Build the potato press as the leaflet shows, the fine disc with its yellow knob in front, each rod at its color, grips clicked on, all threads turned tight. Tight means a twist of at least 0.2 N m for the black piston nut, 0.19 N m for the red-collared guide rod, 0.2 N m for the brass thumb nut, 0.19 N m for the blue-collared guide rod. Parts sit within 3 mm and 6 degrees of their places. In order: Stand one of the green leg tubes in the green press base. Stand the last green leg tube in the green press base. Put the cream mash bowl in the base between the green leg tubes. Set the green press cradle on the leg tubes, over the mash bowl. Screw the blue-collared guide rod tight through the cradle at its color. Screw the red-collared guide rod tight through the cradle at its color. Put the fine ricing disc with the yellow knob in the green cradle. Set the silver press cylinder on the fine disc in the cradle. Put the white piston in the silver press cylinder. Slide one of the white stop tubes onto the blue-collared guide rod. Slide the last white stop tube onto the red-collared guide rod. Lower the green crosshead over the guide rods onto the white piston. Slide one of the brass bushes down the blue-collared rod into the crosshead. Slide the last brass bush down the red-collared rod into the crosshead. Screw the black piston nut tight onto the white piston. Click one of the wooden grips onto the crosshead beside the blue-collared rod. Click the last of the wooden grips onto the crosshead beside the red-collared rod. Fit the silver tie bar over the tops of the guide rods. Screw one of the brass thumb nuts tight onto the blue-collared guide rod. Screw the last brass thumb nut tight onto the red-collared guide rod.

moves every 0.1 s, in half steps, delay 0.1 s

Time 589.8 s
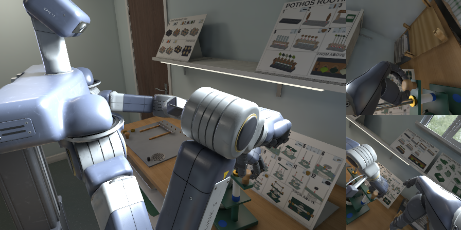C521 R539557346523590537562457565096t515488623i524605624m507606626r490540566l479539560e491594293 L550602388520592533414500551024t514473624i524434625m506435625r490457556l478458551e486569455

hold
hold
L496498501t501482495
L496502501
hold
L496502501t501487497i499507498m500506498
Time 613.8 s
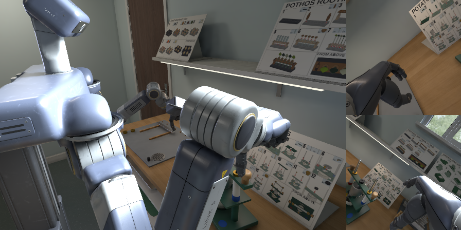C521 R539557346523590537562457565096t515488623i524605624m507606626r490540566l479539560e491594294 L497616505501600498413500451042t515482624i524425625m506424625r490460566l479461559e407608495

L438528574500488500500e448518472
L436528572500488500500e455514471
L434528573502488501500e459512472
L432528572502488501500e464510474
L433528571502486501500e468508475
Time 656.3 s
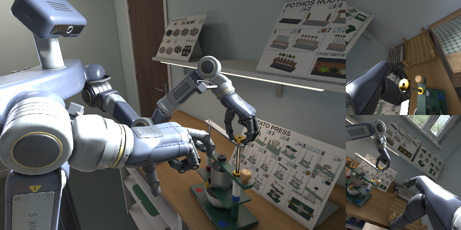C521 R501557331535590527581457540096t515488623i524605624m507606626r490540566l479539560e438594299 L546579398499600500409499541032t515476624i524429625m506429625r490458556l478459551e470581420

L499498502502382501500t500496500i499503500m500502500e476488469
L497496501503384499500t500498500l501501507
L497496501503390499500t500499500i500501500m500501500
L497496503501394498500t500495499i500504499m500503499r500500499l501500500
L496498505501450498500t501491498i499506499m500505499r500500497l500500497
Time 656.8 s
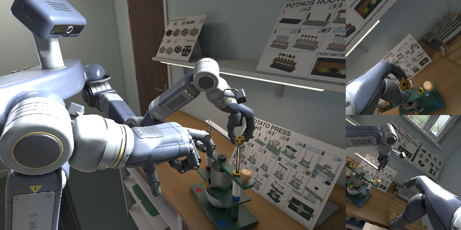C521 R501557331535590527581457540096t515488623i524605624m507606626r490540566l479539560e438594299 L547579398499600499420499440027t515473624i524432626m506431625r490460566l479461559e468571414

L496500505501532498500t501490497m500505498l501500497
L497500503500584500500t501490497i499506498m500506498r500500497
L496500505500606500500t500490498r500500497l501499498
L498500506500614500500m500505499l500500498
L499500504500616500500t499490498r500500497l500500498e518508523
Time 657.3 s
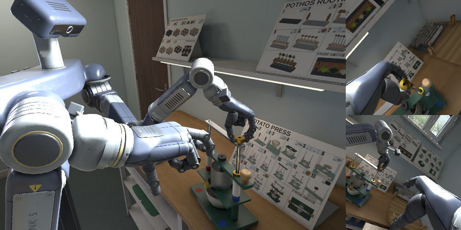C521 R501557332535590527581457540096t515488623i524605624m507606626r490540566l479539560e438594299 L547579398499600500400499507024t516472624i524433625m506433625r490460561l479460555e468581417

L497500501500616500500r500500497l500500498
L497500501500616500500
L499500502498616499500i499506499r499499498l500499498
L499500502497612501500
L497500501497592501500t499492498i500504500m500503499r500499499
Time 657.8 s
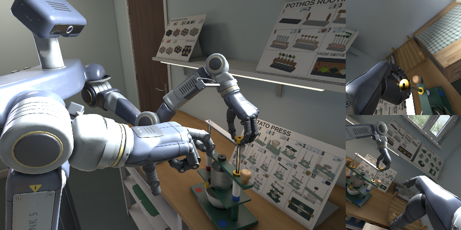C521 R501557332535590527581457540096t515488623i524605624m507606626r490540566l479539560e438594299 L547579398500600501460499592024t516472624i524434625m506433625r490459558l479460552e479572427

L497500501498516499500t500497500i500501500m500501500r501500500l500500501e506486502
L497498501500436500500t500501500i500499500m500499500r501501501l500501501
L495498503500398500500t500502500i500498499m500498500r500501501
L495498503500386500500t500503500i500496500m500496500
L497498503500382500500t500503500i500496500m500496500
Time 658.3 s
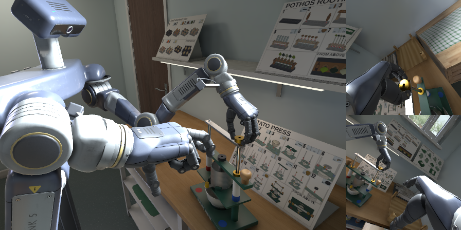C521 R501557331535590527581457540096t515488623i524605624m507606626r490540566l479539560e438594299 L547579398499600500429499570028t515475624i524432625m506431625r491460558l478460553e475576424

L497498503501382498500t500497500i500501501m500503500r500500507l501500506e463514465
L497498503503384499500i499501500m500502499
L497498501502384501500t500498500i500501500m500502500r499500506l500500505
L497498501502388501500t500498500i500502500m500501500
L497496501503394499500t501494498i500504499m500503499r499500500
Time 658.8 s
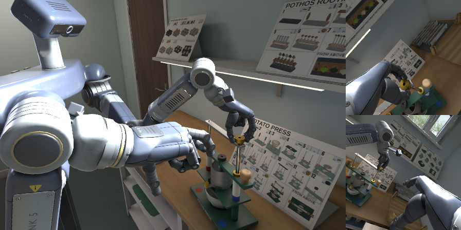C521 R501557331535590527581457540096t515488623i524605624m507606626r490540566l479539560e438594299 L547579398499600499409498458028t515474625i524431625m506431625r490460566l479461559e467575414

L497496503503444499500t501489497i499506498m500505498r500500497l501500497
L497500503501528498500t501489497i499506498m500506498
L496500505498586499500t501493498i499504499m500504499r500500497
L496500505500608500500t501493499m500503500r500500497l501500498
L497500503500614500500t500492498i499505499l500500498
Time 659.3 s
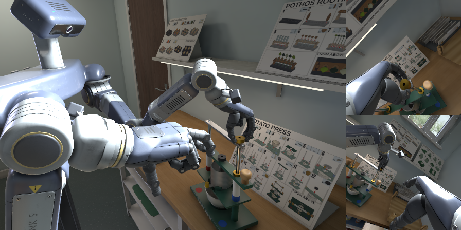C521 R501557332535590527581457540096t515488623i524605624m507606626r490540566l479539560e438594299 L547579398499600500403499474025t516471624i524431625m506432625r490460562l479461556e467577415

L497500501500616500500t499491498i499506499m500504499r500500497l500500498e517508520
L497500501500616500500m500505498r500499497l500500498
L497500501498616499500l500499498
L497500501498616499500r500499498l500499498
L497500501500612500500t500490498r500499498
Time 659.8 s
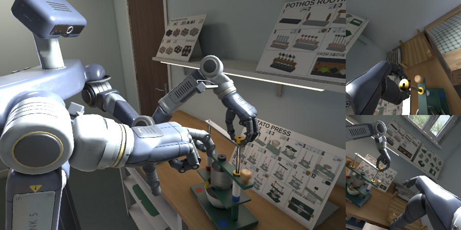C521 R501557332535590527581457540096t515488623i524605624m507606626r490540566l479539560e438594299 L547579398500600501442499582024t515472624i524432625m505433625r490459558l478460553e476576424

L497498501498592499500t500493498i500504499m501503499r500499499
L497498501498516499500t500497500i500501500m500501500r500500501e505486504
L495498503498434499500t500501500i500499500m500499500l500500501
L493498502500396500500t500502500i499498500m499498500
L496498501500386500500t501503500i500496500m500496500
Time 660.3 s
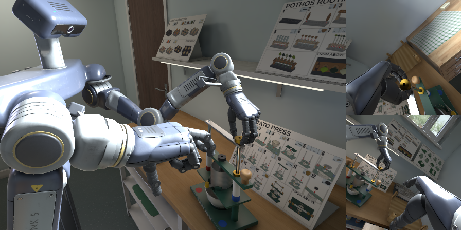C521 R501557331535590527581457540096t515488623i524605624m507606626r490540566l479539560e438594299 L547579398499600501438499578028t514474624i524431625m506431625r490459558l478460553e475576423

L497498501501382498500t501503500i500496500m500496500
L499498504501380498500t500498500i500502500m501502500r500501507l501501506e461514464
L499496504501382498500i500504500r500501508l501501507
L497494503501382498500r500500506
L497496503503386499500i500499500m500499500
